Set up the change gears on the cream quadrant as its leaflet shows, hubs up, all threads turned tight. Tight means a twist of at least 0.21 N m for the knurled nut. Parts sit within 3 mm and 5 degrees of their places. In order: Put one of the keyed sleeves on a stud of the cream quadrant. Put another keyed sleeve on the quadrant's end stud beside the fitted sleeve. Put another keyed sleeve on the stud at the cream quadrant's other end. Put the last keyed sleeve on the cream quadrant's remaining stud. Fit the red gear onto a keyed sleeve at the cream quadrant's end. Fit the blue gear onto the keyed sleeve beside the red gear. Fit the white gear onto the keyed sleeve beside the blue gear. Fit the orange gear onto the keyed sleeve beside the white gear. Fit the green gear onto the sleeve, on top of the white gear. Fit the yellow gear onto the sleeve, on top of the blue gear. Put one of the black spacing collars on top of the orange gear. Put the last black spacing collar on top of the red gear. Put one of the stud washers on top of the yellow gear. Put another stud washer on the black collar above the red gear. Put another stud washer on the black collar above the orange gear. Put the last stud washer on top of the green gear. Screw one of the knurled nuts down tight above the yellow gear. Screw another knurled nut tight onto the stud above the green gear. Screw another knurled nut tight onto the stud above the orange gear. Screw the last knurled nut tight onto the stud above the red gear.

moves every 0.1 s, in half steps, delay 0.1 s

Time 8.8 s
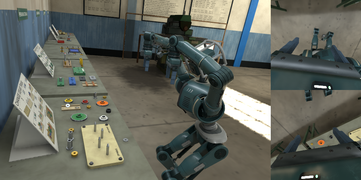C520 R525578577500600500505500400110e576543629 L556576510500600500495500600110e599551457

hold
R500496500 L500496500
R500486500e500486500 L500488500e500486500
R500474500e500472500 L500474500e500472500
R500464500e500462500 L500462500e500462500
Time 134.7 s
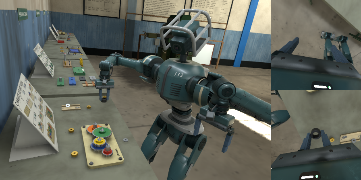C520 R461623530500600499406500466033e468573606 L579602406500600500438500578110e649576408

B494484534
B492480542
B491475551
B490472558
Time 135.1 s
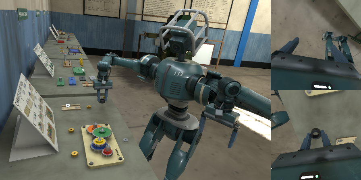C520 R458623525500600499410500455033e455573600 L590602415500600500429500571110e660576427

B489469564
B488466569
B487464574
B487464575
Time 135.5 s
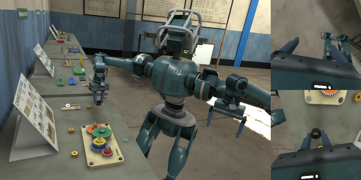C520 R454623516500600499421500438033e435573588 L605602435500600500417500555110e672576461

B487463577
B487462577
B487463576
B487464573
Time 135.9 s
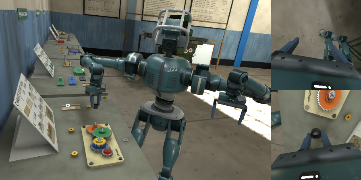C520 R453623505500600500436500423033e421573574 L617602457500600500407500537110e676576492

B488466570
B489468566
B490472559
B491475552
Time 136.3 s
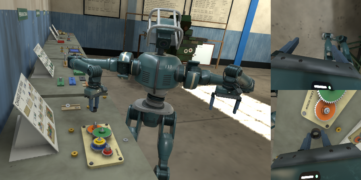C520 R453623494501600500454500411033e407573555 L624602483500600500401500516110e674576530

B492479545
B493483536
B494487527
B496492517
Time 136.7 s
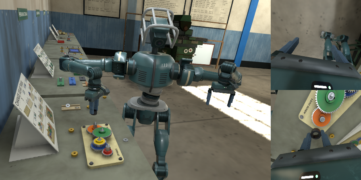C520 R455623486501600500468500405033e400573539 L625602501500600500400500501110e668576557

hold
hold
hold
hold
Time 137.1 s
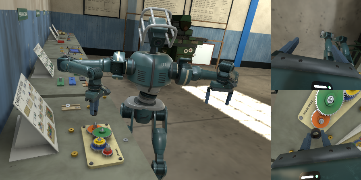C520 R455623485501600500470500405033e400573538 L626602504500600500400500499110e667576558

hold
R501492496500510500500
R505488491500520500500
R506500489500526500500
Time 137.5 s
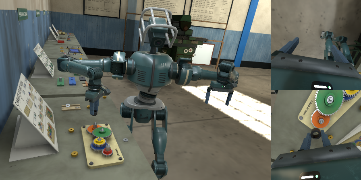C520 R456622485501600500465500406033e400573537 L626602504500600500400500499110e667576558

R508516485500530500500
R508522485500526500500
R506518489500516500500
R503510495
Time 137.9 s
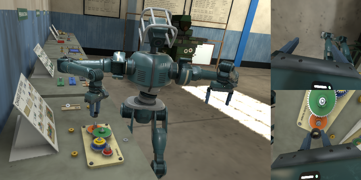C520 R457626482501600500448500415033e401574533 L625602504500600500400500499110e667576558

hold
hold
hold
R500500498
R499502496
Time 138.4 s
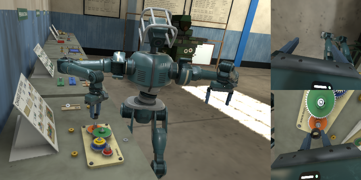C520 R457626482501600500446500416033e401574533 L625602504500600500400500499110e667576558

R503502491
R503502491
R503504491498502500500
R503504491
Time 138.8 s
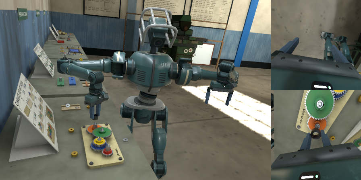C520 R458627480501600500446500416033e402574532 L626602504500600500400500499110e667576558

R502502489
R502502489
R503504491
R503506493
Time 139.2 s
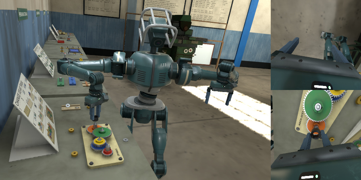C520 R458628478501600499445499416033e402575530 L626602504500600500400500499110e667576558

R501506496
R502508498
R500510500
R500510500
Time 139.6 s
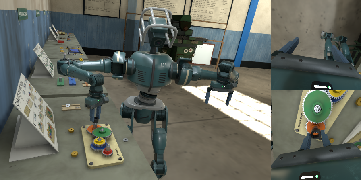C520 R459629477501600499446499416033e403575529 L625602504500600500400500499110e667576558

R500510500
R500510500
R500510500
R500510500
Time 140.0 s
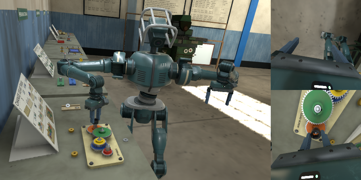C520 R459632477501600499445499416033e403576529 L625602504500600500400500499110e667576558

R500508500
R500508500
R500510500
R500510500
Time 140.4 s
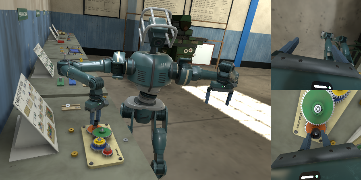C520 R459634477501600499445499416033e403577529 L625602504500600500400500499110e667576558

R500510500
R500510500
R500510500
R500510500
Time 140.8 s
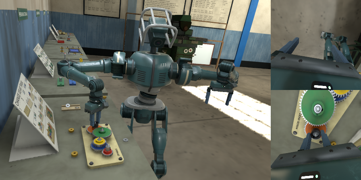C520 R459636477501600499445499416033e403577529 L625602504500600500400500499110e667576558

R500508500
R500504500
R500502500
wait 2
R500502500500500500511
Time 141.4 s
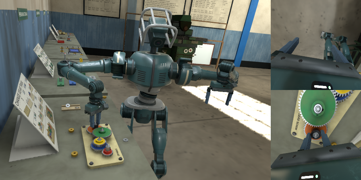C520 R459638477501600499445499416033e403578529 L626602504500600500400500499110e667576558

hold
hold
hold
R500488500
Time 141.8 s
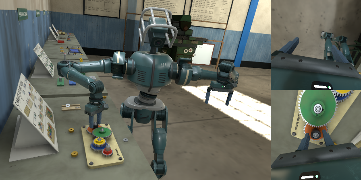C520 R459638477501600499445499416044e403578529 L625602504500600500400500499110e667576558

R500468500
R489452508500498502508
R473442521502494502500
R451452536502492502500
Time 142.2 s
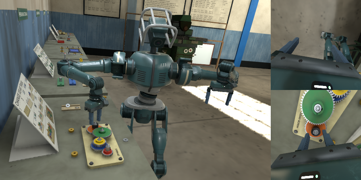C520 R457630478500600499447499416048e402575532 L626602504500600500400500499110e667576558

R431474552502490502500
R419490562502490502500
R415496564503488504500
R417496562501488504500
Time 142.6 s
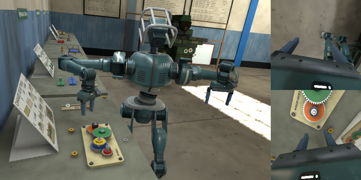C520 R441625490499600500453500412052e397572554 L625602504500600500400500499110e667576558

R417496562501488504500e503490609
R417498564503488504500e512496603
R415498564503486504500
R415498564503486504500
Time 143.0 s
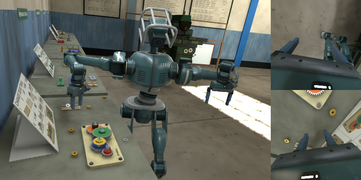C520 R425624502496600500461499408052e399570572 L625602504500600500400500499110e667576558

R415496564503486504500
R415496564503486504500e532494572
R417496562501486506500e533500566
R415498562501486506500e531502556
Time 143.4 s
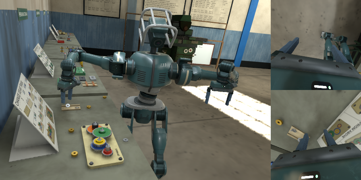C520 R406624516494600501471499404052e406568591 L626602504500600500400500499110e667576558

R415498562501486504500
R414498558501486504500
R410498555503484506500
R406500545503484506500e508500509
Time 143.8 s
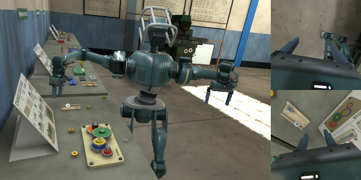C520 R387623530491600501481499402052e412568603 L625602504500600500400500499110e667576559

R402502534501486504500e497508496
R398502522501488504500e487510484
R395504515501488504500
R394506511501486504500
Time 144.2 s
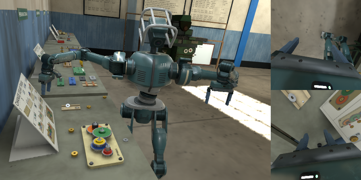C520 R362623539487599500493499400052e411569600 L626602504500600500400500499110e667576559

R394506511501486504500
R396510509499488504500e474512451
R398520510499490506500e471518444
R407536513501490504500
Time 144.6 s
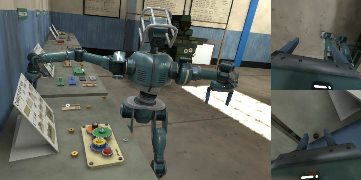C520 R339626541485599498503499400052e404571589 L626602504500600500400500499110e667576558

R423554514501492504500
R445556511
R467546509
R485530505
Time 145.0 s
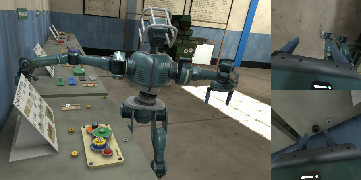C520 R324636545484599498507499400052e400573578 L625602504500600500400500499110e667576559

R494514501
hold
R500500498
hold
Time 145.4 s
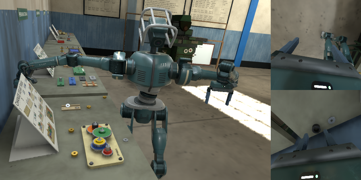C520 R323639545483599498507499400052e400574577 L626602504500600500400500499110e667576558

R498510498
R495530495500498500500
R493540495
R493538497
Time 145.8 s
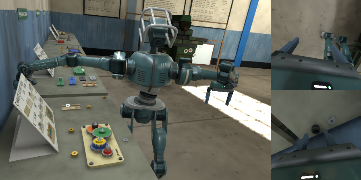C520 R322642545483599498508499400052e400575576 L626602504500600500400500499110e667576558

R496526501
R498510500
hold
hold
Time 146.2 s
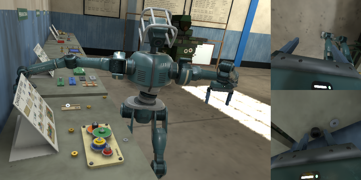C520 R321648544483599498508499400052e399576572 L626602504500600500400500499110e667576558

R500500500500500500469
hold
hold
hold
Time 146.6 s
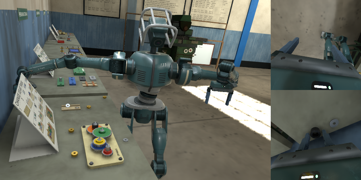C520 R321648545483599498508499400034e399576572 L626602504500600500400500499110e667576558

hold
hold
R500488500
R500468500
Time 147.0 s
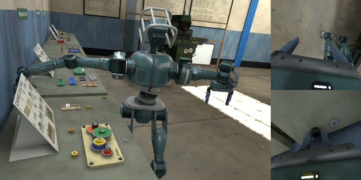C520 R321647544483599498508499400033e399576573 L625602504500600500400500499110e667576558

R504442501500502500500e501490520
R512418498e505484532
R532416497500502500500e512480551
R562428492500504500500e523478569 Le500500500
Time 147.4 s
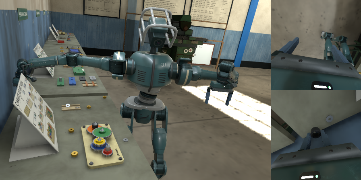C520 R325631544483599498507499400033e401573580 L625602504500600500400500499110e667576558

R585450488500504500500e531482578
R601472488500504500500e534486576
R607486485500504498500e535492565
R607492485500504498500e533494555
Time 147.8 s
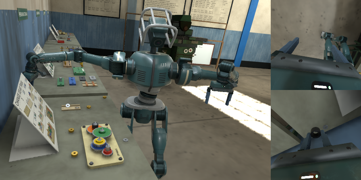C520 R345624541482598499504499400033e408569596 L625602504500600500400500499110e667576558

R607492485500504498500e530494546
R609492485500504498500e526496538
R607492485499504496500e523496531
R607492487499506496500e520496523
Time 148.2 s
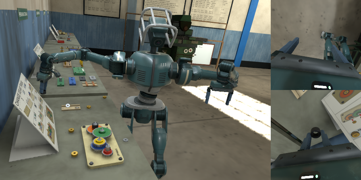C520 R368622538482598499500499400033e414568605 L626602504500600500400500499110e667576559

R609492483e517494520
R606492477500504498500e507498507
R602494467502506498500e492500491
R596496452e477496473
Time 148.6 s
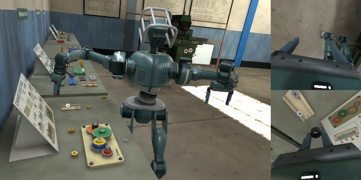C520 R391619533482598500496499400033e416567607 L626602504500600500400500499110e667576559

R589500437500504498500e462500449
R577502427500504498500e450506429
R570502418500504498500
R568504416500506500500
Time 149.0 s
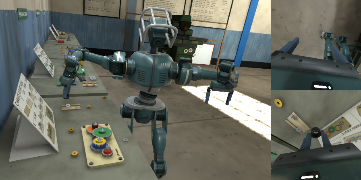C520 R407619520483599501494500400033e409567597 L626602504500600500400500499110e667576558

R566502417
R566502417500504498500
R563502415500506498500
R563502415
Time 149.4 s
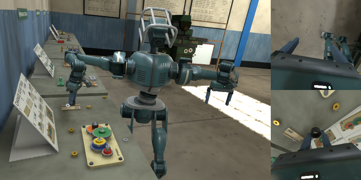C520 R421620502483599502490500401033e399569573 L625602504500600500400500499110e667576559

R565502415498504500500
R565502415498504500500
R564502417498504500500
R563502415500504500500
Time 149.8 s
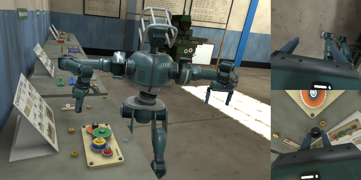C520 R437620480483599502486500401033e400574538 L625602504500600500400500499110e667576559

R565502415500504500500e536506393
R566502417498504500500e547502399
R564500417
R564504417498502498500
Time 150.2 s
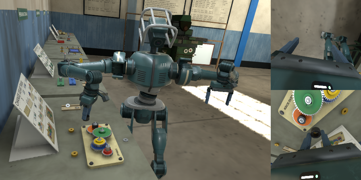C520 R452621462483599503483500401033e410576515 L626602504500600500400500499110e667576559

R563504415500504500500
R565504415
R566508421498502500500
R564514429
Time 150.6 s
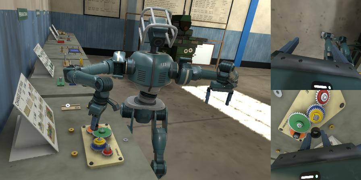C520 R465622446483598504481501402033e421577501 L625602504500600500400500499110e667576559

R554516445
R543518463
R525514478
hold
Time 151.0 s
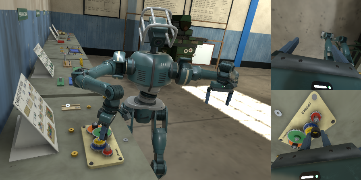C520 R476626435483598503481500402033e436578490 L626602504500600500400500499110e667576559

hold
hold
hold
R504500499
R506502497
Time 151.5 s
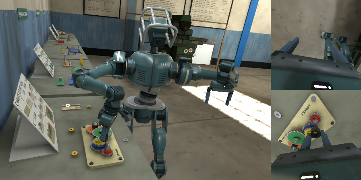C520 R476626434483599503481499402033e437578490 L625602504500600500400500499110e667576559

R507504495
R509504494
R510502496
R510502496
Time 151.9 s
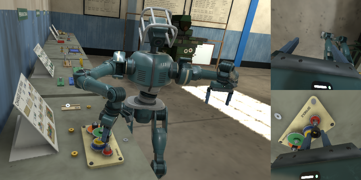C520 R478627434483599503481499402033e438578489 L625602504500600500400500499110e667576559

R510504496
R509504494
R507502495
R506504497
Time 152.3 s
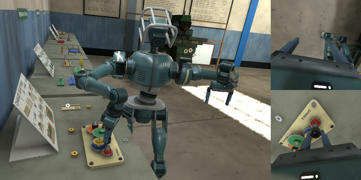C520 R480628432483599503481499402033e440579488 L625602504500600500400500499110e667576559

R504506499
R502508500
R502510500
R500510500
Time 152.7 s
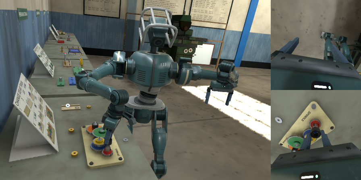C520 R481629432483599503481499402033e441579488 L625602504500600500400500499110e667576559

R500510500
R500510500
R500510500
R500510500
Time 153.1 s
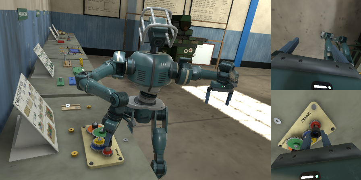C520 R481631432483599503481499402033e441580488 L625602504500600500400500499110e667576559

R500510500
R500510500
R500510500
R500510500
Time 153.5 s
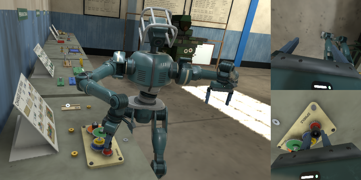C520 R481634432483599503481499402033e441582488 L625602504500600500400500499110e667576559

R500510500
R500510500
R500510500
R500510500
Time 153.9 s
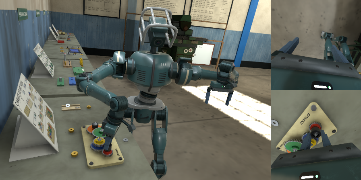C520 R481636432483599503481499402033e441583488 L625602504500600500400500499110e667576559

R500508500
hold
hold
R500502500502500500511
